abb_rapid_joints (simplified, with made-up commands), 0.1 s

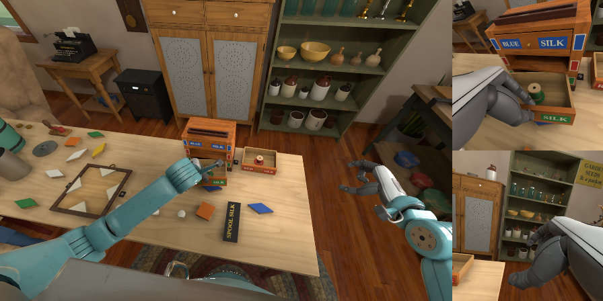R joints -14 25 14 125 35 -40 30, 453 -309 202, 51 43 -74, 85 -35 38, 41, tips 15 8 124, 15 85 125, 6 43 74. L joints 18 23 -41 114 0 -87 94, 444 133 99, 14 -38 -91, -75 -65 15, 0, tips 5 -37 123, 16 -53 126, 7 -45 62. Torso joints 379. Base. Camera 122 12 651, 64 10 -76, 15 -99 0
T_ROB_R: MoveAbsJ [-13.6,24.7,13.5,124.7,35.1,-40.2,29.8], v10, fine, tool0;
T_ROB_R: g_MoveTo 41.0;
T_ROB_R: Set_thumb [15.3,8.3,124.4];
T_ROB_R: Set_index [15.0,85.2,125.3];
T_ROB_R: Set_middle [6.1,43.5,74.2];
T_ROB_L: MoveAbsJ [18.1,23.3,-40.6,114.3,-0.4,-87.3,94.1], v10, fine, tool0;
T_ROB_L: g_MoveTo 0.0;
T_ROB_L: Set_thumb [5.2,-36.6,123.2];
T_ROB_L: Set_index [16.4,-52.8,125.6];
T_ROB_L: Set_middle [6.6,-44.9,62.3];
Set_torso [379.0];
Set_base [0.0,0.0,0.0];

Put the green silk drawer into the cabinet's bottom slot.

T_ROB_R: g_MoveTo 41.5;
T_ROB_R: Set_thumb [15.3,8.1,124.3];
T_ROB_R: Set_index [15.1,85.7,125.2];
T_ROB_R: Set_middle [6.1,43.7,74.7];
T_ROB_L: MoveAbsJ [15.2,24.7,-42.8,113.6,-6.9,-79.7,96.1], v150, fine, tool0;
T_ROB_L: g_MoveTo 0.2;
T_ROB_L: Set_thumb [11.5,-48.0,120.4];
T_ROB_L: Set_index [19.1,-40.0,120.2];
T_ROB_L: Set_middle [6.6,-44.9,62.2];
